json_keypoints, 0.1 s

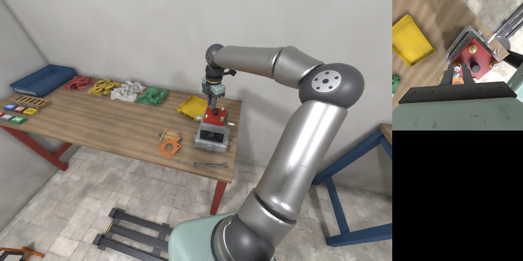R 558 -31 222, 0 0 -100, -94 -33 0, 21. Head -10 48. Camera 10 136 679, 65 -11 -75, -17 -99 0
{"arm": {"points": [557.8, -31.3, 341.6, 577.1, -24.0, 221.6, 538.1, -37.8, 221.7]}, "head": [-0.171, 0.844]}

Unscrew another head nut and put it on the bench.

{"arm": {"points": [557.8, -30.3, 342.6, 578.3, -32.8, 222.6, 537.3, -27.0, 222.7]}, "head": [-0.173, 0.844]}
